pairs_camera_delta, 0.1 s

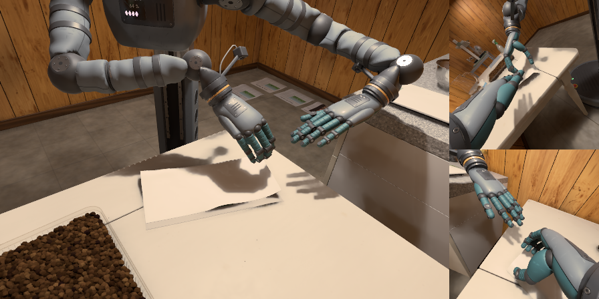R 76 -10 636, 31 67 68, 61 41 -68, 46, tips 15 16 124, 21 77 125, 4 77 126, -13 77 122, -28 80 109. L 239 -12 651, -21 84 51, 92 -1 40, 28, tips 55 -104 75, 26 -140 101, 4 -154 102, -17 -144 98, -40 -124 85. Camera 1192, 6 -80 -60

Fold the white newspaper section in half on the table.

R: position x=-25 y=-10 z=-24 rotation rx=+1.6 ry=+0.1 rz=+3.0 thumb thumb_x=+0 thumb_y=+0 thumb_z=+0 index index_x=+0 index_y=+0 index_z=+0 middle middle_x=+0 middle_y=+0 middle_z=+0 ring ring_x=+0 ring_y=+0 ring_z=+0 little little_x=-1 little_y=+0 little_z=+0 | L: position x=-1 y=+0 z=+0 grip=-1 index index_x=+0 index_y=-3 index_z=-4 middle middle_x=+0 middle_y=+1 middle_z=+1 ring ring_x=+0 ring_y=+0 ring_z=+0 little little_x=+0 little_y=-1 little_z=-1
